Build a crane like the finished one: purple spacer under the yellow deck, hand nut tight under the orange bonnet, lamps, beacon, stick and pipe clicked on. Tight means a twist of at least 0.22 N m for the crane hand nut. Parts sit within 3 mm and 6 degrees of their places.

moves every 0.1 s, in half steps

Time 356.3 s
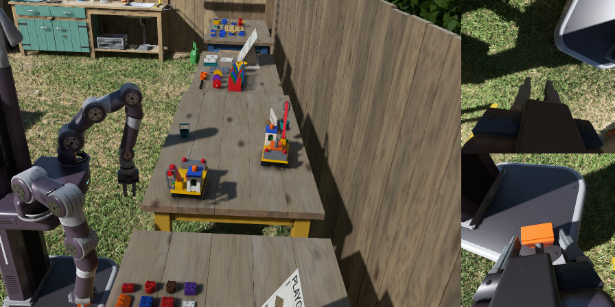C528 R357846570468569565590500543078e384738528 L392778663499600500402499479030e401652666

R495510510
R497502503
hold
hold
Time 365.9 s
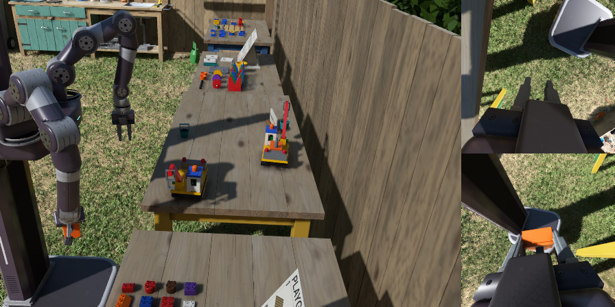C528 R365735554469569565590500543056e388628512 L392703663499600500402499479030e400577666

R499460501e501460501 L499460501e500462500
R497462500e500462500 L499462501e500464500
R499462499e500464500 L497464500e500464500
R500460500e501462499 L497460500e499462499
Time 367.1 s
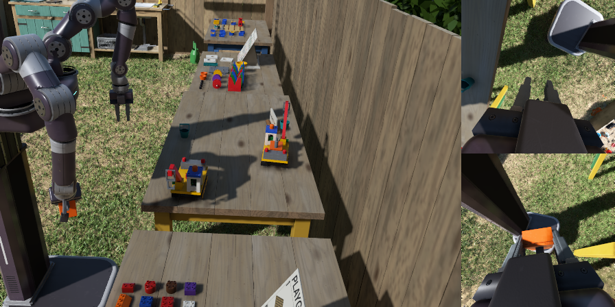C528 R365712554469569565590500543056e388604512 L392680663499600500402499479030e401554666

R500486500 L499486501e503488500
R499492501 Le501494499
L497496500
hold
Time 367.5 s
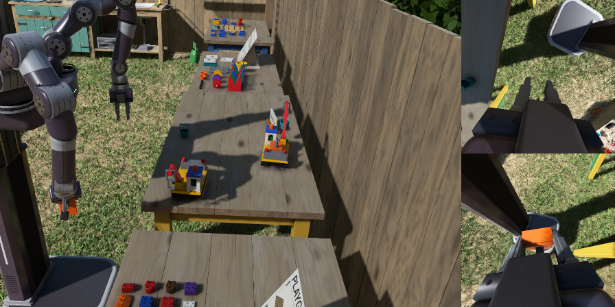C528 R365711554469569565590500543056e388602512 L392679663499600500402499479030e401552666

hold
R497480500
R497462500
R497452500
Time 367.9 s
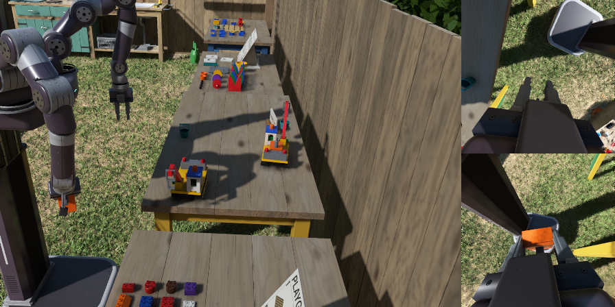C528 R365706554469569565590500543056e388598512 L392678663499600500402499479030e401552666

R499448501
R499446501
R499450501
hold
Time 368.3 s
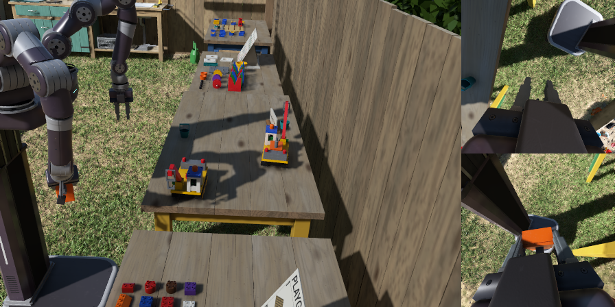C528 R365695554469570565590500543056e388587512 L392678663499600500402499479030e401552666

R499496501
hold
R499500499
hold
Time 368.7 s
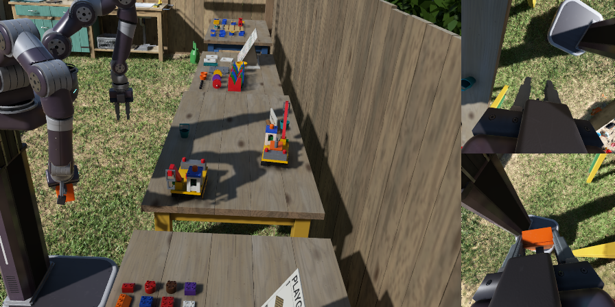C528 R365696554469569565590500543056e388587512 L392678663499600500402499479030e401552666

hold
hold
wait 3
R496498501
hold
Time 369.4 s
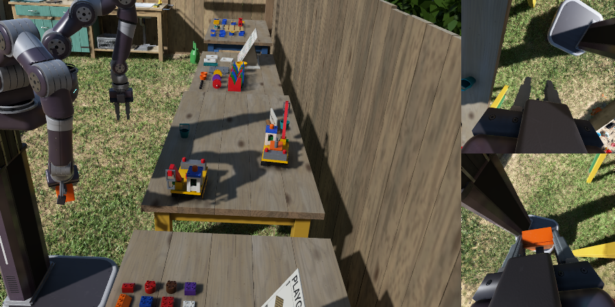C528 R365696554469569565590500543056e388587512 L392678663499600500402499479030e401552666

hold
hold
B502504505
B507513518
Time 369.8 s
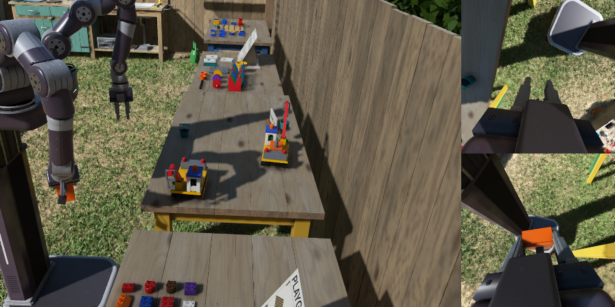C528 R365696555468569565590500544056e388587513 L392678664500600500403500478030e401552667

B513526535
B518537550
B521544558
B521544559
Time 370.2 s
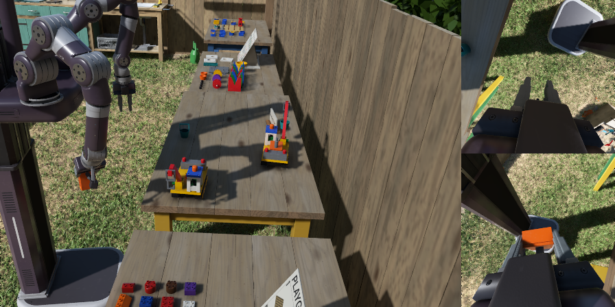C528 R379696580458569559582500558056e406587538 L388679692499600500407499463030e397552693

B518539552
B513528539
B507515521
hold
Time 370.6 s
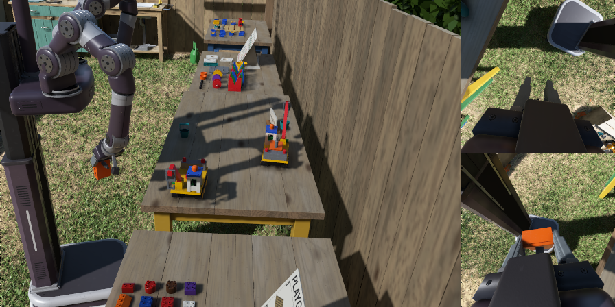C528 R385695596453569554576500565056e418587560 L383679708500600499411499454030e391552713

hold
R502500496 L502498496
hold
hold
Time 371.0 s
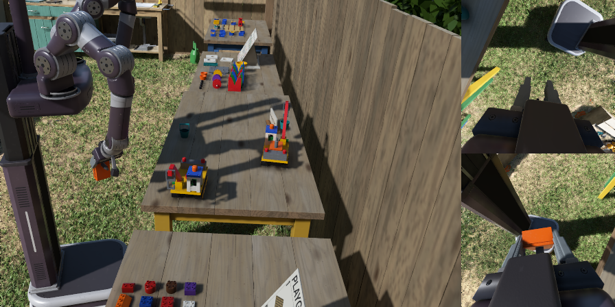C528 R385696595453569555576500565056e419587560 L384678706499600500411499454030e391552713

hold
hold
hold
hold
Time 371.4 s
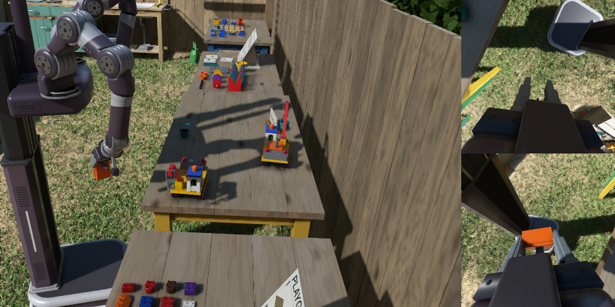C528 R385696595453569555576500565056e419587561 L383678707499600500411499454030e391552713

R499496499
R500480500500502500500
R501464501499508501500
R507470502494526505500
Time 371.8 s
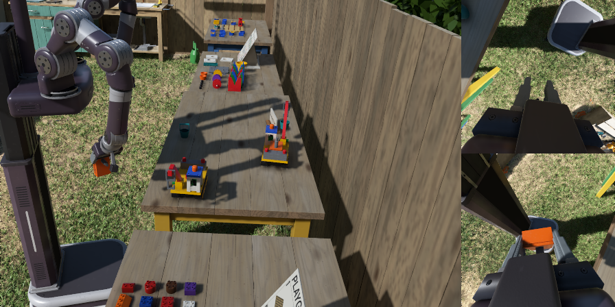C528 R386691595455570556579502561056e418583560 L384678707499600500411499454030e391552713

R510484502491546508500
R514492500490558510500
R520494498487562510500
R526494498487564512500
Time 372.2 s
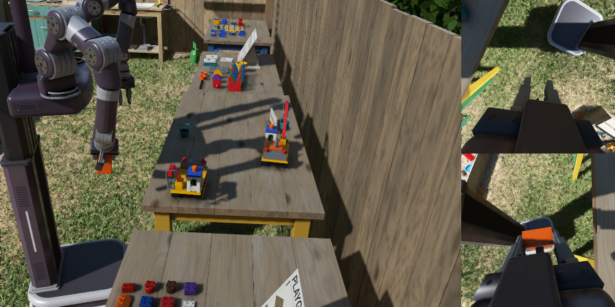C528 R390689595478572565597512520056e411579553 L384678707499600500411499454030e391552713

R531492498488564514500
R535492497490564515500
R540494495491564517500
R548496496491564517500
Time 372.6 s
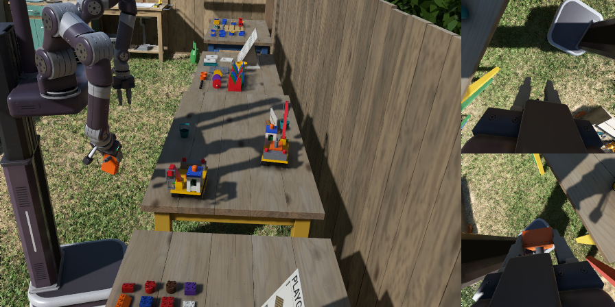C528 R399688594501576564592524470056e406576551 L384678707499600500411499454030e391552713

R554496496492562518500e492484524
R558496497494562517500
R561498500497564517500
R564498503500564517500
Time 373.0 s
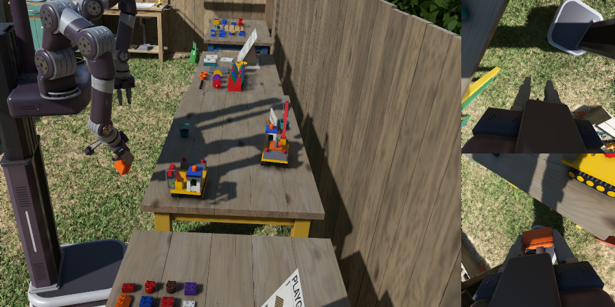C528 R412688594519581556563534430056e406573557 L384678707499600500411499454030e391552713

R569498506502564514500
R570500511507566513500
R568500513508566512500
R566500517511564512500
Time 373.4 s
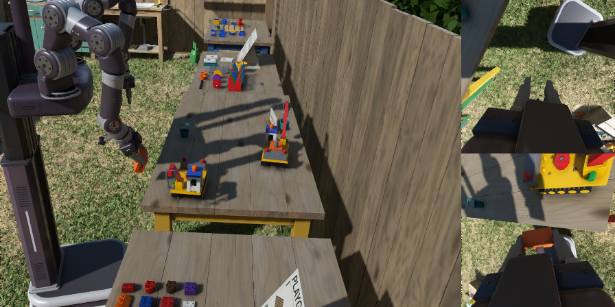C528 R428688597536581546518542411056e410572567 L384678707499600500411499454030e391552713

R566500523514564509500
R561502530518562508500
R557502534522562506500
R554504537525560506500e507518562 Le501500501
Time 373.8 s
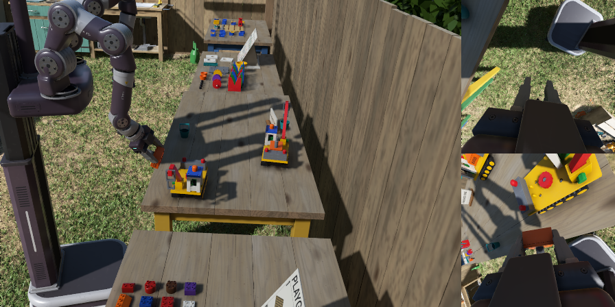C528 R442689603550578537473555421056e415575580 L384678707499600500411499454030e391552713

R550504541528560506500
R545504545530560505500
R542504548532558505500
R538506552535556505500
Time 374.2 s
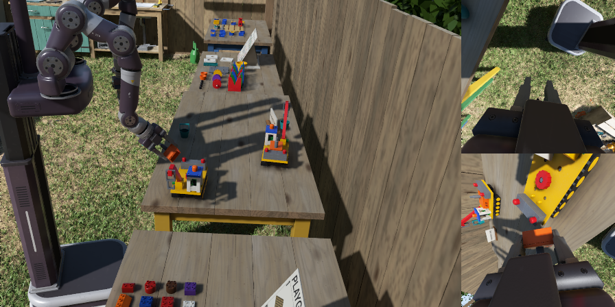C528 R452691613561574529440567456056e415579594 L384678707499600500411499454030e391552713

R531508553537554504500
R528508556539552504500
R525508556541552505500
R520512556539552507500
